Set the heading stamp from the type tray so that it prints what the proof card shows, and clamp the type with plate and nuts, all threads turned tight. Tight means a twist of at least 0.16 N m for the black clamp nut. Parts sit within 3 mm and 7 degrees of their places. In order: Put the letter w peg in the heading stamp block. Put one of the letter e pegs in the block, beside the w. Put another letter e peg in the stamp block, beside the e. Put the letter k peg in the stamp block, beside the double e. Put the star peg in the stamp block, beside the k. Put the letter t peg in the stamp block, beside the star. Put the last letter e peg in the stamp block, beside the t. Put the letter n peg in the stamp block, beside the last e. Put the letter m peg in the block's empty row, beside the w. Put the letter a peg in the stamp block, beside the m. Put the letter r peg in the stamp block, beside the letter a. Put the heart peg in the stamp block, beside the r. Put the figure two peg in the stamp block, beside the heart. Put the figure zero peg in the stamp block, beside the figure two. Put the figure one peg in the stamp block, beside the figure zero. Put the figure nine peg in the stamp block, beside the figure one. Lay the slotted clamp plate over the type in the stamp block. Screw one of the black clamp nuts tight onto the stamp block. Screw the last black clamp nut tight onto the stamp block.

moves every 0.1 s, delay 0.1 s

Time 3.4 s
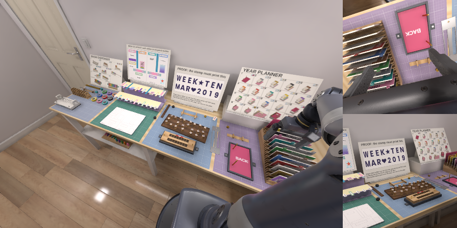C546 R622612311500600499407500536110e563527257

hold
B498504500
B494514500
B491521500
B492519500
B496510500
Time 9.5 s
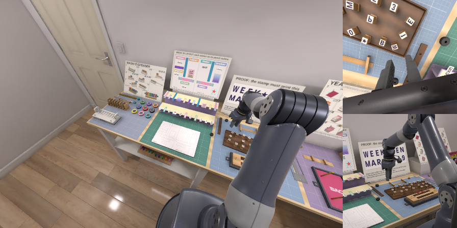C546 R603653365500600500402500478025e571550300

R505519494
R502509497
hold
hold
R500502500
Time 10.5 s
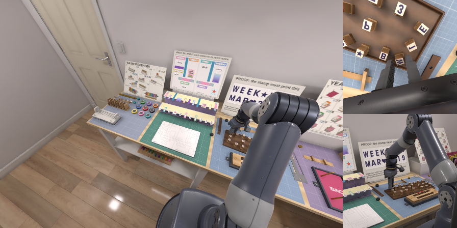C546 R605667363500600500403500477025e575555304

R500503499
hold
hold
hold
R500492499
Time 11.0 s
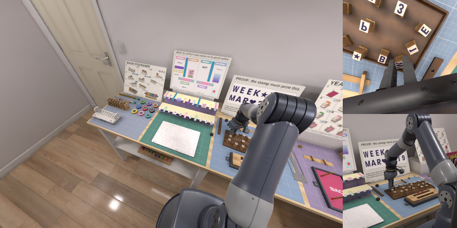C546 R605669363501600500403501477014e575556304

R500484499
R500474499
R501469496500499501500
R505475487500494500500
R510487476500489500500
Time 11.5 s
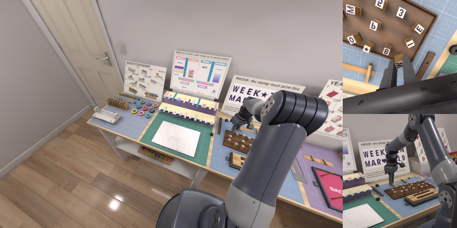C546 R606657362500600500403500475014e573552300

R516494463500483500500
R521498452500478500500
R524500444500475500500
R525500442500473500500
R524499443499473499500
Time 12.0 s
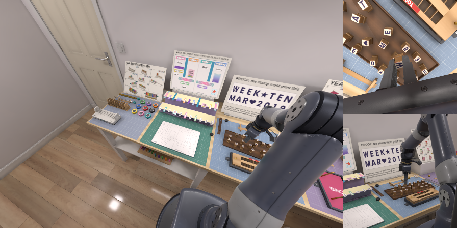C546 R616655338500600501420500441014e576543287

R524499443499473499500
R523500446500475499500
R521500452500477499500
R515501463499483500500
R510503477499489500500
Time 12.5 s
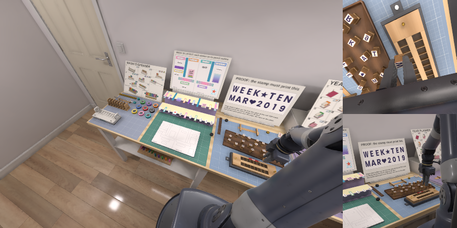C546 R628655310500600501455501411014e579538273

R505505489499494499500
R501506496
hold
R500501500
hold
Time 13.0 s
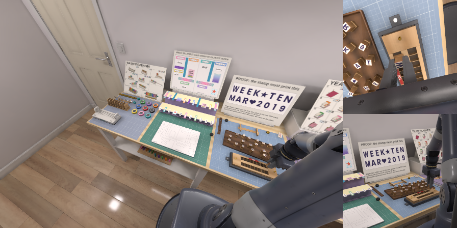C546 R629658305501600500462500408014e581538271

hold
hold
hold
R500500501
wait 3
R499500500
R500502502500499500500
R500504503500498500500
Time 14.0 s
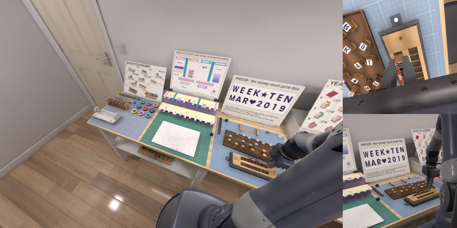C546 R629658306501600500461500408014e581538271

R500505502
R500505500
R500505499
R499505499
R499505500
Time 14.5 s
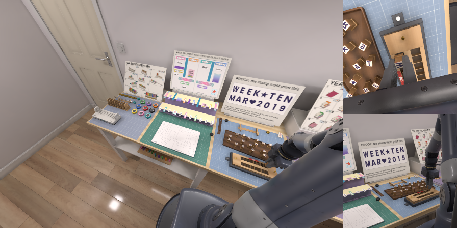C546 R630661307500600500463500407014e583540273

R500505500
R500506500
R500499500
hold
hold
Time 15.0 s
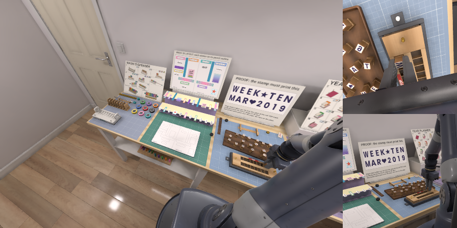C546 R630663307500600500463500407014e584541273

hold
hold
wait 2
R499498499
R499497499
hold
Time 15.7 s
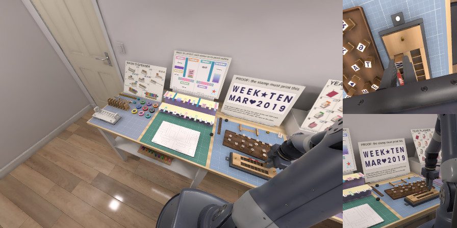C546 R629661306500600500463500407014e583540273

hold
R500501500
R500503500
R500505500
R499505500
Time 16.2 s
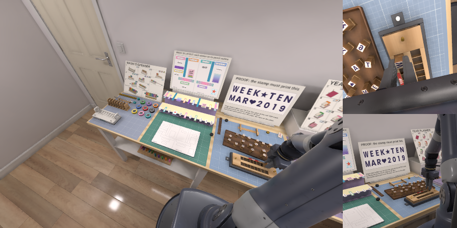C546 R630662307501600500463500407014e583540273

R499505500
R500504499
hold
hold
R500500500500500500510
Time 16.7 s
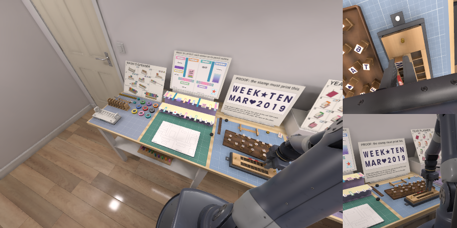C546 R630664307500600500463500407014e585541274

R500500500500500500506
hold
R499495500
R499489499
R500486502
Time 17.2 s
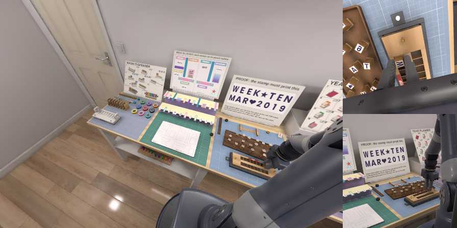C546 R629663307500600500463500407020e584541274

R502485506
R504489516500499500500
R507495527500498500500
R510499540500497501500
R513500551500497501500
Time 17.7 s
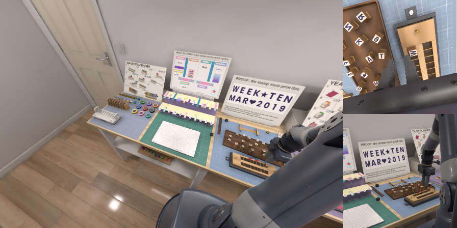C546 R632658316500600500465500406020e583541275

R514500554500497500500
R513500552501497500500
R510502543501498500500
R508507531
R505510518501499499500
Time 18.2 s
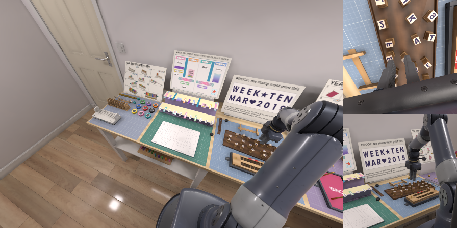C546 R639659342500600499470499405020e589553290

R502511508
R500507502
hold
hold
hold
hold
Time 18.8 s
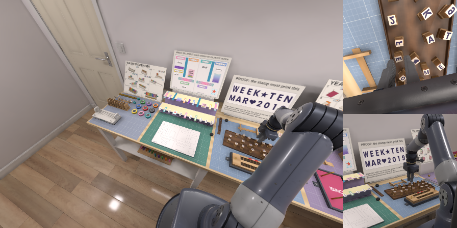C546 R640663346500600500470500405020e591557294

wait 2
R500500500
R499500501500499500500
R499504501
R500509500
R500513499
R500513499500500500480
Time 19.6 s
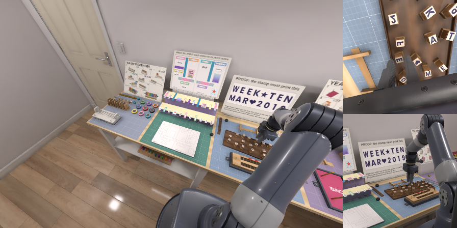C546 R640665347500600500471500404020e592558295

R499508500
R499503500
hold
R499500499
R499495499
R499487499
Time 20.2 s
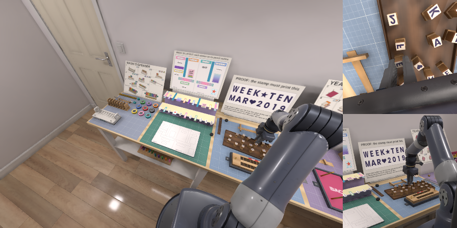C546 R640668347500600500471500404014e593560296

R500475499
R499468497
R496473489500501500500
R492484478
R487493466500502500500
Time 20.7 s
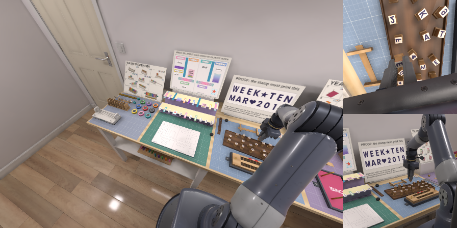C546 R639657345500600500471500404014e589554292

R483497455500503500500
R481499448500504500500
R480500445500504501500
R482500452499503501500
R485500461499502500500
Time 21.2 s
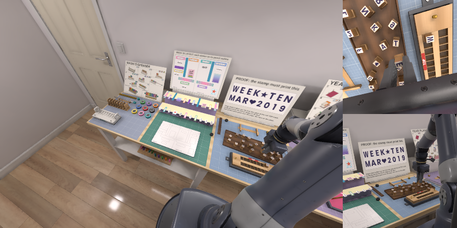C546 R630655321500600501465501406014e582541278

R490503474
R495506485
R498508494
R499509498500501500500
R500506500
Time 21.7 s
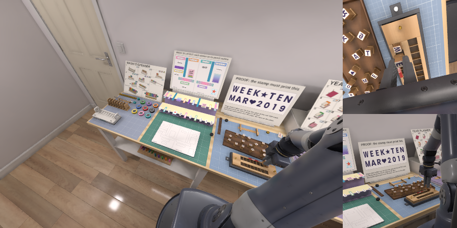C546 R625657308500600500463500407014e579538272

hold
hold
hold
R500501499
R501503499500499500500
R501504499
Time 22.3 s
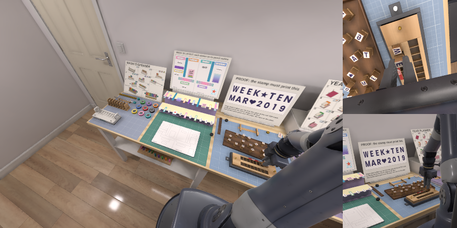C546 R625659308500600500463500407014e580538273

R501505500
R500505500
R499505500
R499505499
R500506500
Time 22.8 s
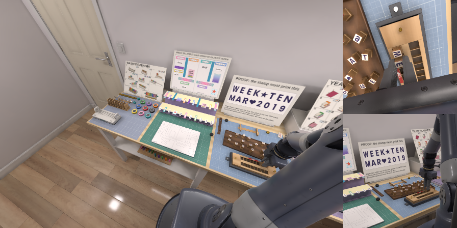C546 R626662308500600500463500407014e581539274

R500504500
hold
hold
R500500500500500500510
hold
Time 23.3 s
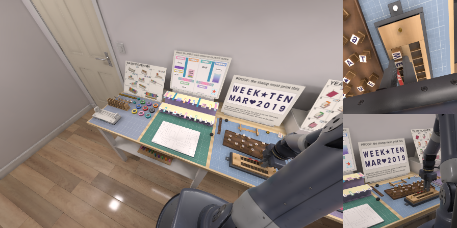C546 R626664308500600500463500407014e582540274

hold
R500499499
hold
R500494499
R499489500
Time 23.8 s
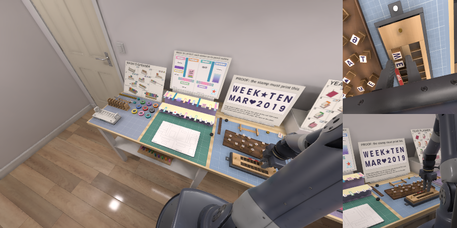C546 R626663308500600500463500407024e582540274

R499486502500503500500
R499487504500506500500
R499492510500514500500
R499496517500524500500
R499499525500533500500
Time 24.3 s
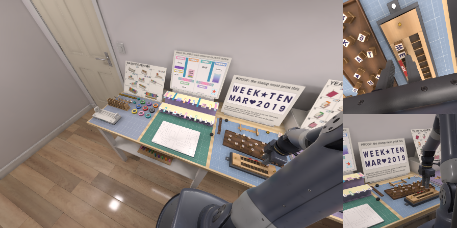C546 R625658312500600500449500414024e579538273

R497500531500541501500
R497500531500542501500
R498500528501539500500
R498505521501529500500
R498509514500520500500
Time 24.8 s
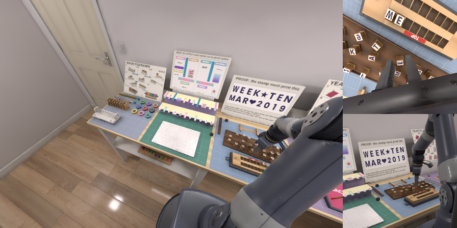C546 R624658327500600500405500469024e580542281

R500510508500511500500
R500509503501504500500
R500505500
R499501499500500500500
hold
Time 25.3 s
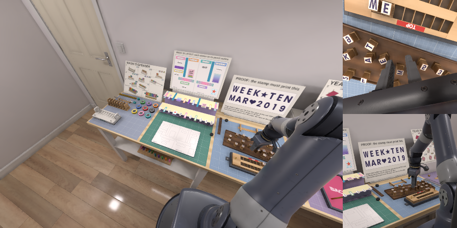C546 R624663330500600500401500483024e582545285

hold
R504500499500499500495
R509500499500498500500
R515499499500496500500
R519499499500495500500
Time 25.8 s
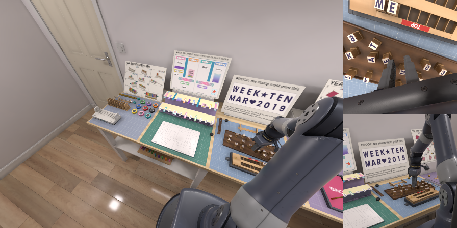C546 R627663331500600500402500481019e583546285

R517499499500496500500
R511500499500497500500
hold
R501499499
hold
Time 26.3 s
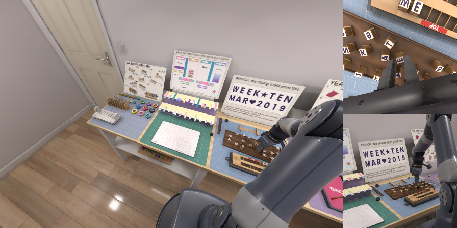C546 R633663330500600500403500475019e587548286

hold
R500502499
R500506499
R500510499
R500512499
R499511500
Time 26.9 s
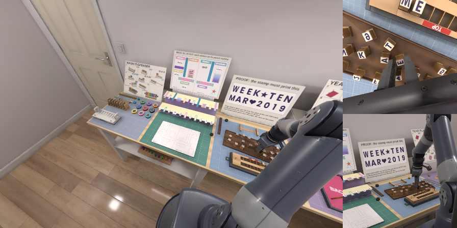C546 R633666330500600500403500475019e588549287

R499507500501500500481
R500503499
hold
hold
R499499499
R499493499
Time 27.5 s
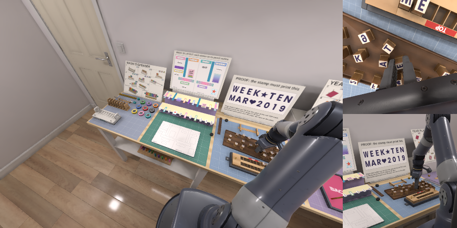C546 R633668330500600501403500475014e589551288

R500484500
R500473500500501500500
R499468498499504500500
R497475495500512500500
R495487492500523500500
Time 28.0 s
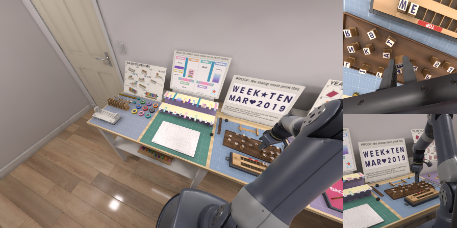C546 R633657330500600500402500480014e585546284

R493495488500535501500
R492499485500545501500
R491500483500550500500
R490499483500552500500
R490499483500554501500
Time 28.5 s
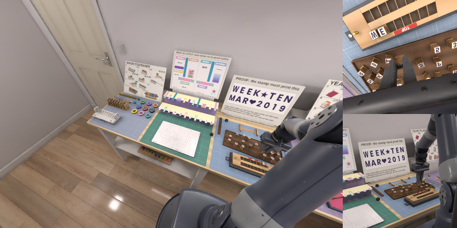C546 R629655323500600500416500554014e581542279

R490500483500554501500
R490500483500553500500
R490499483500553500500
R491499484500547501500
R493500487500539501500
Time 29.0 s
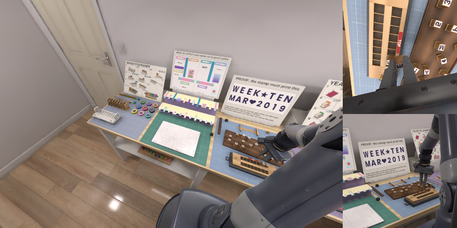C546 R623655314500600500500500600014e578538274

R496503491500528500500
R497506494500517500500
R498509497500507500500
R500509499
R500506500
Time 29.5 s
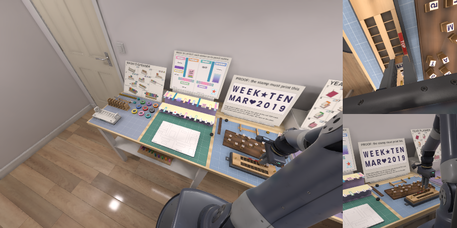C546 R621658310500600500537500593014e577537272

R500502500500500500500
hold
hold
R500501499
R501503498
R501504498500501500500
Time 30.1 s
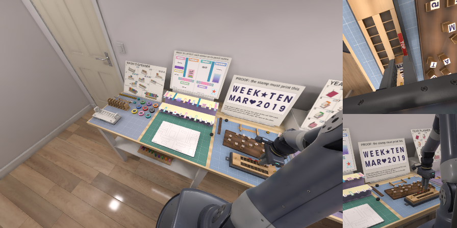C546 R622659310500600500537500593014e578538273

R501505499
R500505499
R500505500
R500505500
R500505500
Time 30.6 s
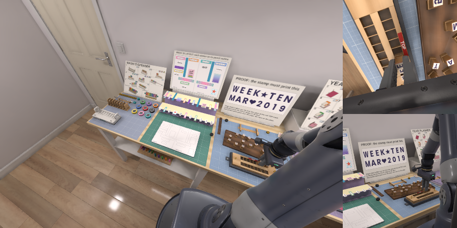C546 R622662310500600500538500593014e580539274

R500504499
R499502499
hold
R500500500
R500500500
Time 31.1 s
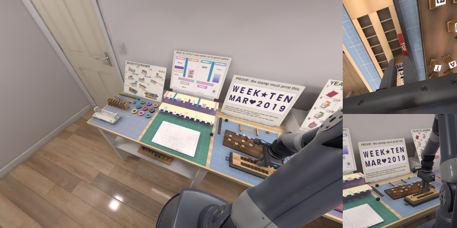C546 R622664310500600500538500593014e581540275

R500500500500500500510
hold
hold
hold
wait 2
R500497499
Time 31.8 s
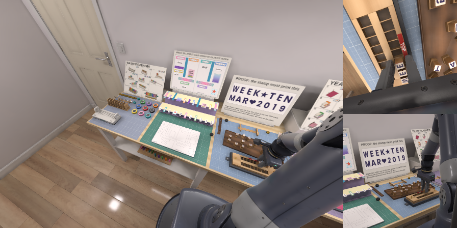C546 R622664310500600500538500593024e581540275

R500491499
R501486500500499500500
R505486503500497500500
R514488508500494500500
R526494515500488500500
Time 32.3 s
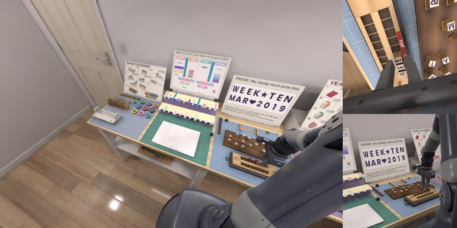C546 R624659311500600500534500594024e579538273

R537499520500483500500
R546500525500479500500
R546501526500479499500
R536504520500483499500
R524507513500489500500
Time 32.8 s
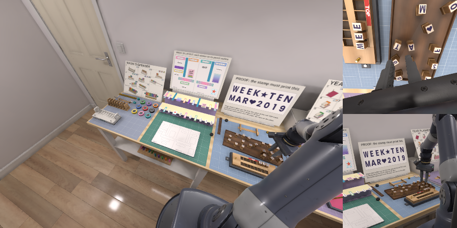C546 R645658323500600500501500600024e590547280

R512510506501495500500
R504510502501498499500
hold
hold
hold
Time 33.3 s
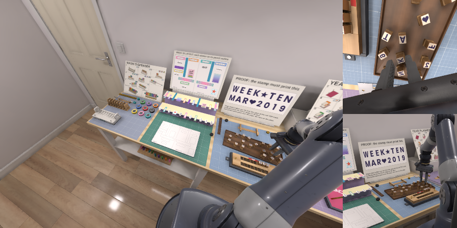C546 R650662325500600500493500600024e596553284

hold
R500503500500499500500
R500506500
R499510500500499500500
R499512500
R499511500
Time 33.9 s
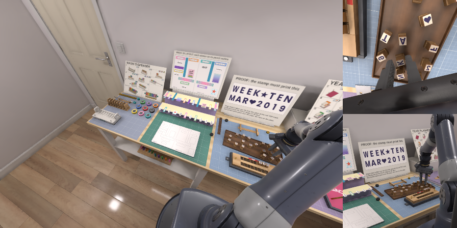C546 R650666326500600500492500600024e597554285

R500507499500500500476
R500503499
hold
hold
R499499500
R499494500
